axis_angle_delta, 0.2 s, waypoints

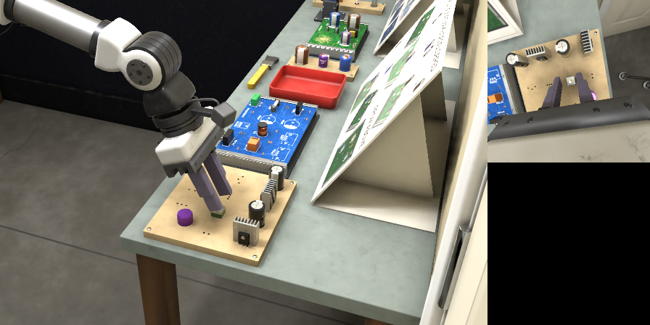R 646 -33 48, 21 -36 -91, -87 -50 0, 28. Base. Camera 217 -598 612, 53 62 -58, 77 -64 1

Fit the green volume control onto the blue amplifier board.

position: -0.1 -0.1 -0.3; rotation: -0.23 0.54 -0.81 0.1
base: 0.0 0.0 0.0
